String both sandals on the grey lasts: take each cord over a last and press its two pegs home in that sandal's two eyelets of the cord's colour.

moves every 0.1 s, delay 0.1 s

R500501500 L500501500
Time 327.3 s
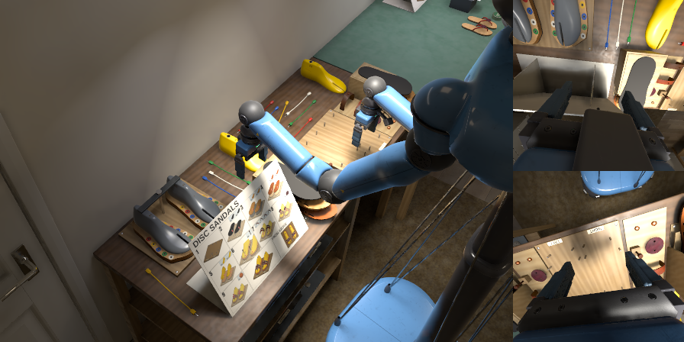C548 R602829584500600500433500425094e660784530 L499804523500600500567500575094e558769474

R499497501501497501500 L498499498502503501500
R496491503503492503500 L494496495505508503500
R492479507507482506500 L487488488509517506500
R487465511512471509500 L480479480513527509500
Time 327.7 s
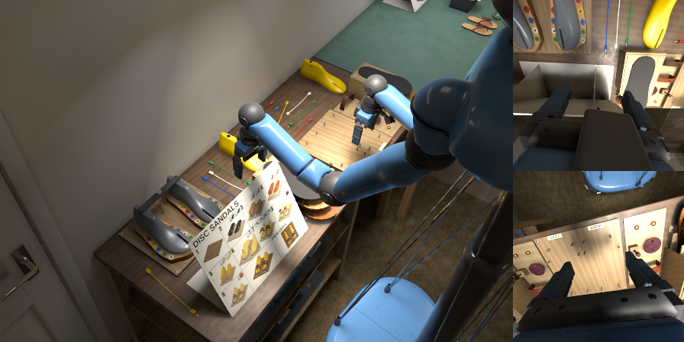C548 R601826585497600503441500420094e660784530 L497803522497600505573498568094e559770472

R484455514517464509500 L478473472513534513500
R483450514520461509500 L480468467512539517500
R484448514523461507500 L484465465509540522500
R485447513526463505500 L488463464508538527500
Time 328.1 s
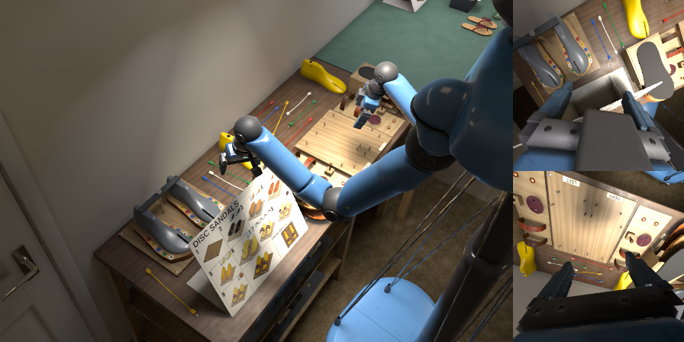C548 R594805591476595522490520403094e661785529 L488789509485594529597509522094e559774462

R487447512527465504500 L493461463505535531500
R488447511529466502500 L496459462502532534500
R489446510531468500500 L498458461498530536500
R490446508532471498500 L500457461494527538500
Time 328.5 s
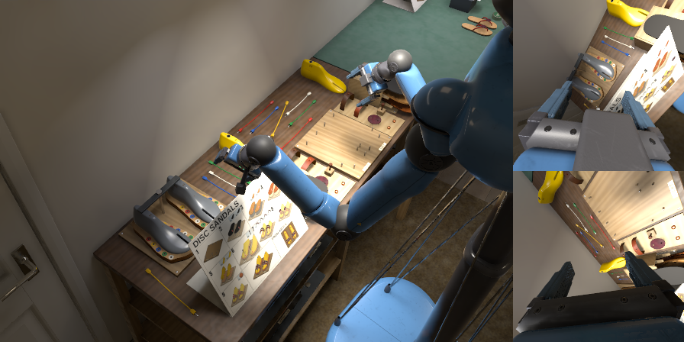C548 R588781596455579541536558427094e661785530 L486771492462579548580554474094e564778450

R492451507530475497500 L501461465492522536500
R494460505526481497500 L501469471492516530500
R496472504519487498500 L501478479493510522500
R497484503511493499500 L501487488495506513500
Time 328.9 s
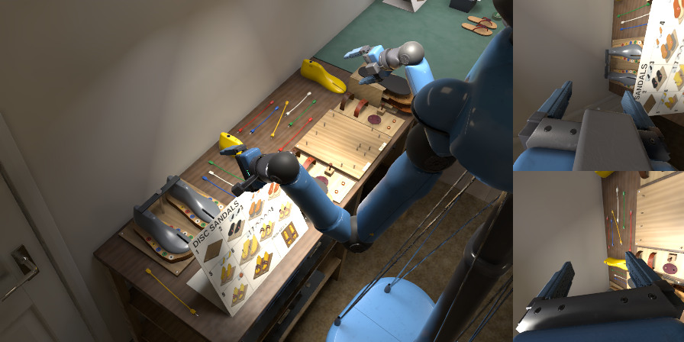C548 R585761598441561553557578473094e659784531 L486755478442561554534579448094e571781443

R499493502506497499500 L500494495497503506500
R499498501503498499500 L499498497498501503500
R499500500
R500500500
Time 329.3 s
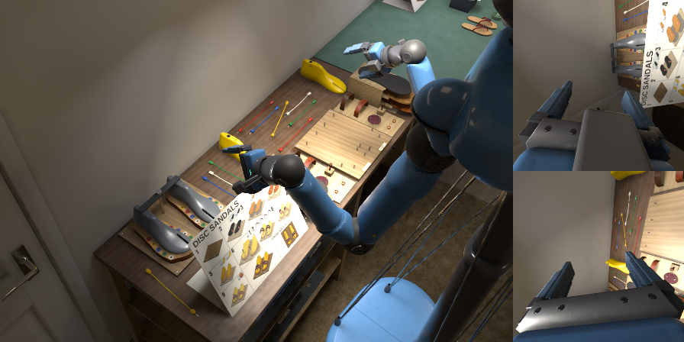C548 R584757599439558554559579483094e658784532 L486752475439558554524579444094e572781441

hold
L501501500
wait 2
R500502500
L500502500
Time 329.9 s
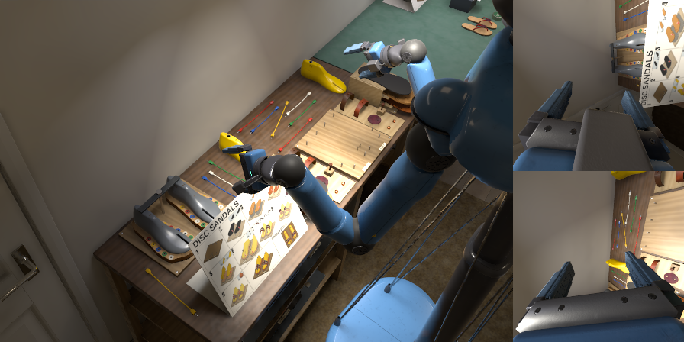C548 R584757599439558554559579482094e658784532 L487752475439558554525579444094e572782441

R500502500
hold
hold
hold
B503503503
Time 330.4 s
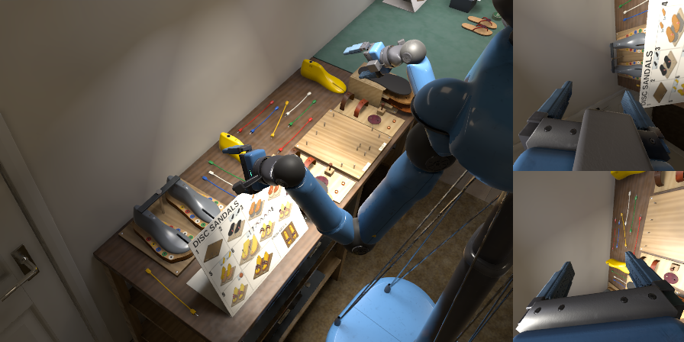C548 R584757599439558554559579482094e658784532 L486752475439558554525579444094e572782441

B510511509
B518521517
B524528523
B526530525
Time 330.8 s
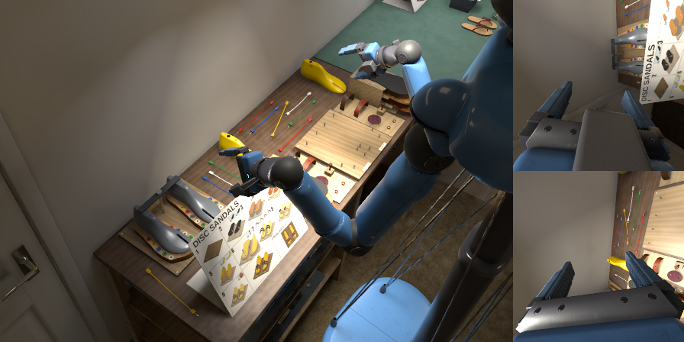C548 R577757597437557553559579484094e651784531 L483751470437557552526579444094e567782439

R493502498 B524528523
B518521517
B509510509
hold
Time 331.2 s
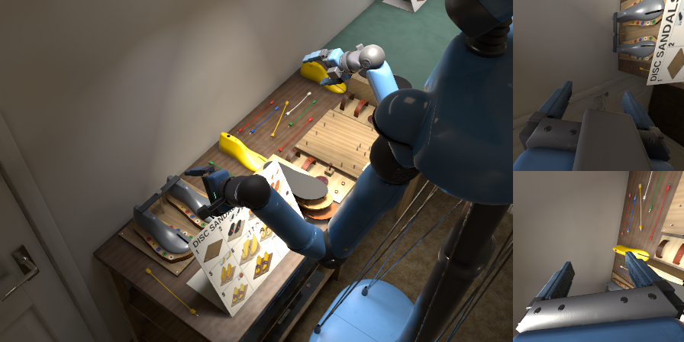C548 R547758589435558549561578488094e631784529 L462754456435558548531579446094e553782431

L512494503500500502500
hold
hold
hold
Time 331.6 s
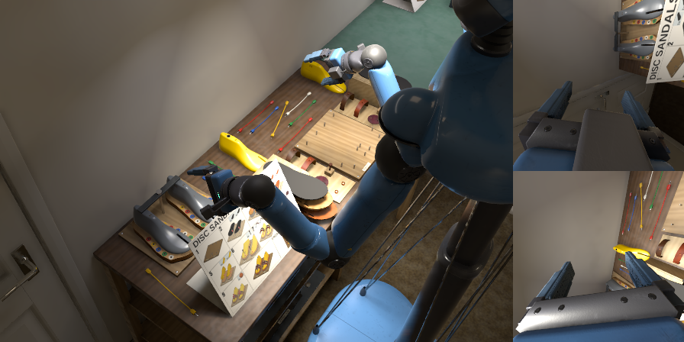C548 R551757589434557548560579488094e630784529 L467751456433557548529579446094e553782431

hold
L497503499
hold
hold
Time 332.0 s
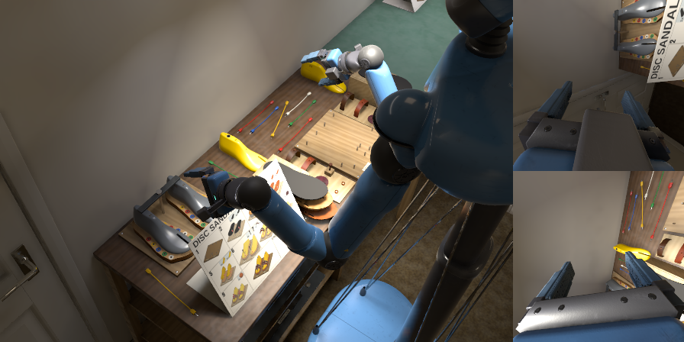C548 R548758588434558548561579488094e630784529 L463753455434557548530579447094e553782430

R501502497495501503500
R493505491488503505493
R484510482479507507500
R478513474470510510487
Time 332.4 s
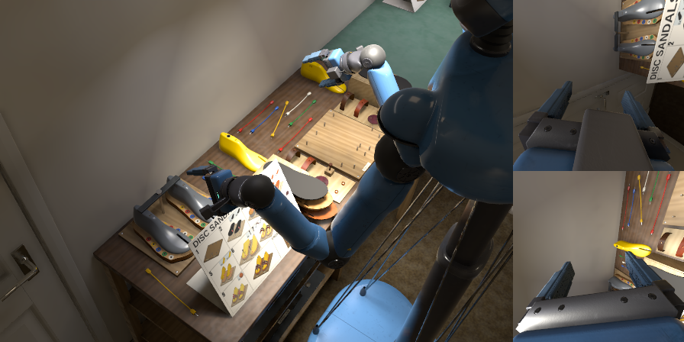C548 R549758587433559545557580480094e630784529 L465752456433557548529579447094e553782431

R475515468463512510500
R475516467459514509482
R476516466457516506500
R477516466457516502494
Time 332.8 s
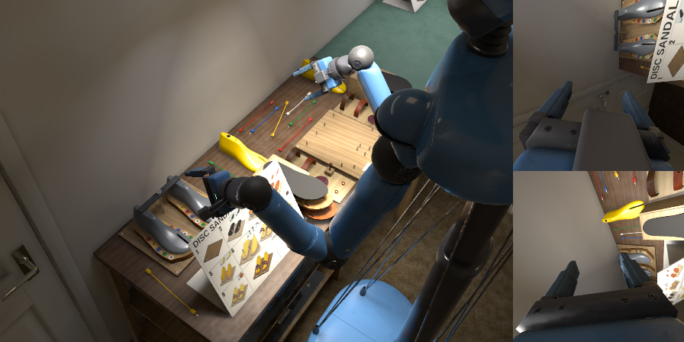C548 R538764574430568523538563432076e625783531 L464753455434557548530579447094e553782430

R476515466458517498500
R475516466458518495494
R476516466460519492500
R476515466461520489495
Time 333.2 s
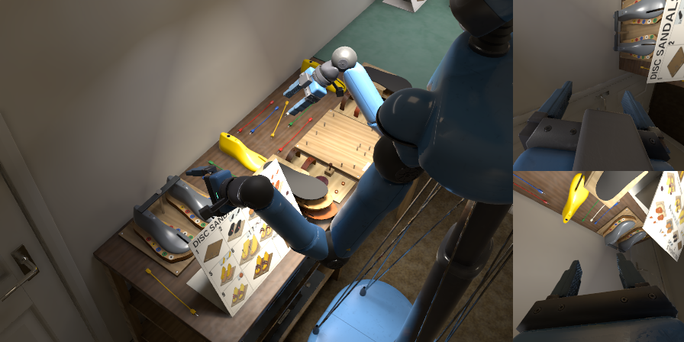C548 R529770561433575498518515403064e618781533 L465752456434557548529579447094e553782431

R477514466462521486500
R478514466463521483500 L501500500
R479514467465522480500
R479514468467522478500
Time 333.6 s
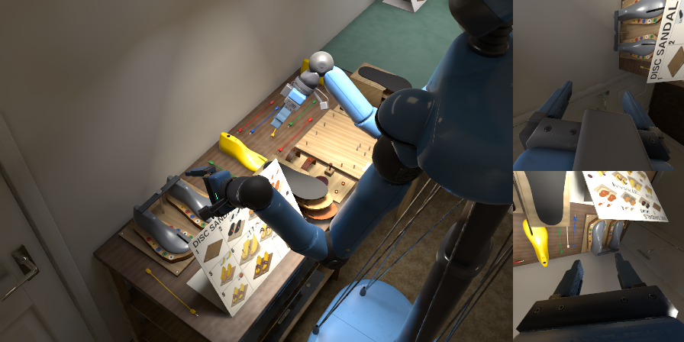C548 R517777544445578469480452415059e609778535 L465752455434557548530579447094e553782431

R479514468469522476500
R480513468471523473496
R480512468473524471500
R481512468475524471495
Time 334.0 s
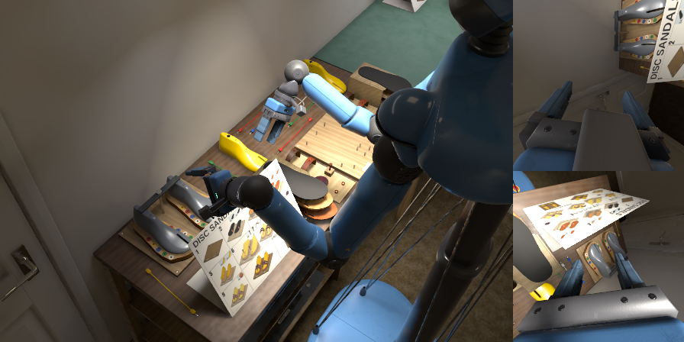C548 R508783529460576449435437457059e599773535 L465752456434557548530579447094e553782431

R481512469477524470500
R483511472480523470500
R490507483488514481500
R497503495496505494500
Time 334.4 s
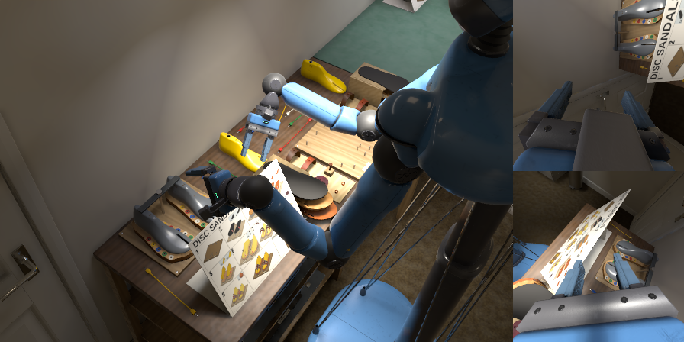C548 R499788516474571434405469504054e589767534 L465752456434557548530579447094e553782431

hold
hold
hold
hold
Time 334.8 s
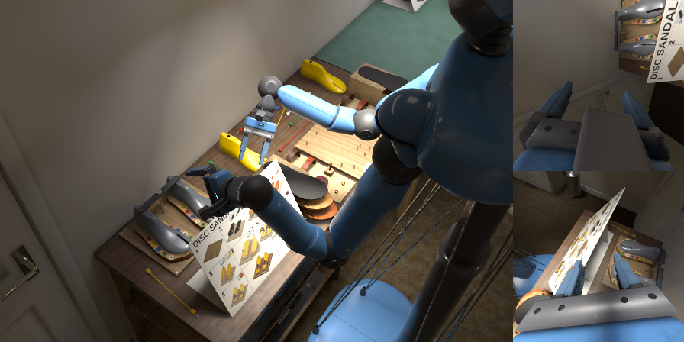C548 R499788514475570433404474509054e589766534 L465752456434557548530579447094e553782430

L499501499
hold
hold
hold
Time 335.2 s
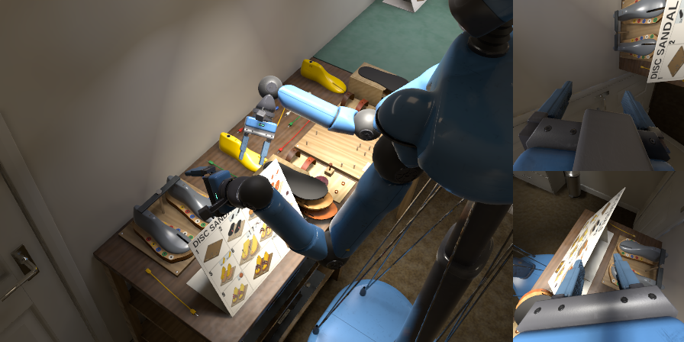C548 R499788514475570433404474509054e589766534 L464752455434557548530579447094e553782430

R493506487492510486500
R485510474485521471497
R482511469484524466500
R483511471486524467500 L499501499
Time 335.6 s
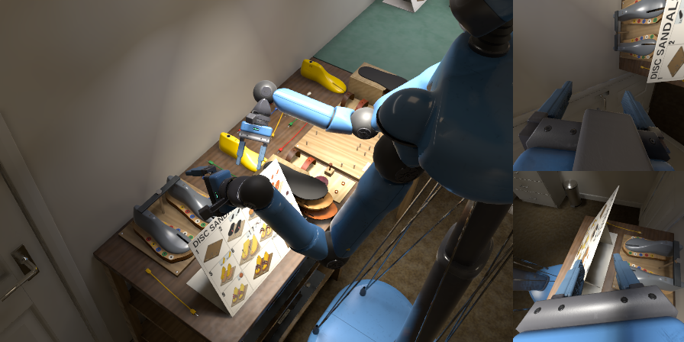C548 R496790509479567429403497526054e585763533 L465752455434557548529579447094e553782430

R486509476489521472500
R490507482492516478500
R494504490495510486500
R497502494497506493500
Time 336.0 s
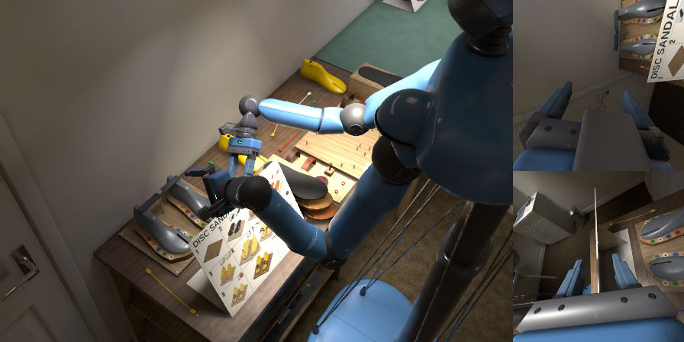C548 R489794498485562423424542549051e577757530 L464752455434557548530579447094e553782430

R499502497498503496500
hold
hold
hold
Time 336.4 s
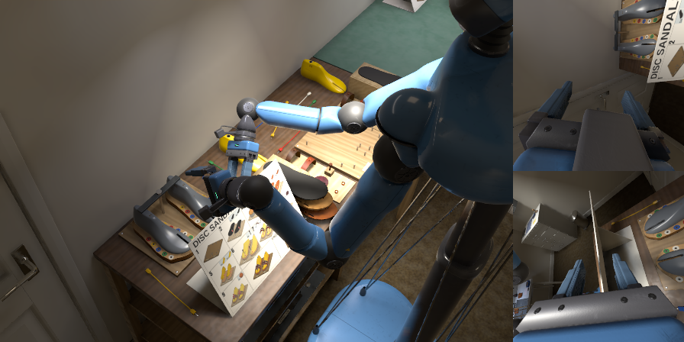C548 R489795496485561422431550552051e576756530 L465752455434557548529579447094e553782430

R500501500
R500501500500501500500
hold
hold
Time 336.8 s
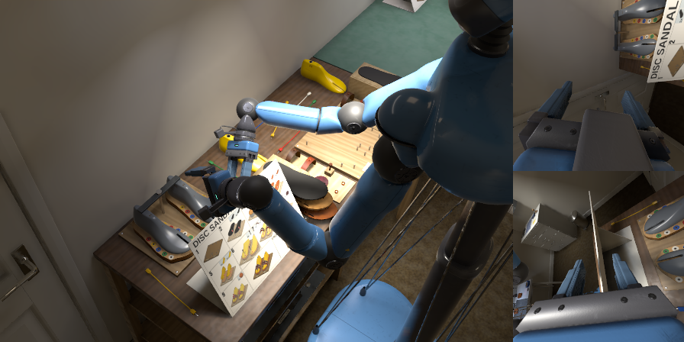C548 R488795496485561422431550552051e576756530 L464752455434557548530579447094e553782430

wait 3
R500500499
hold
hold
R500501500
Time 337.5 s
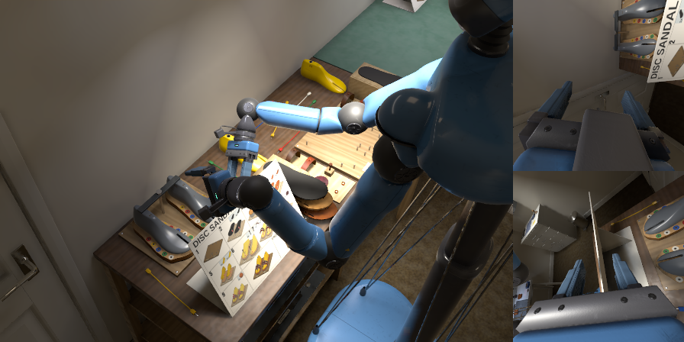C548 R488794496485561422431550553051e576756529 L464752455434557548530579447094e553782430

hold
R499502499500500500494
R499508493
R499514485
R498518479501499499500 L500501500
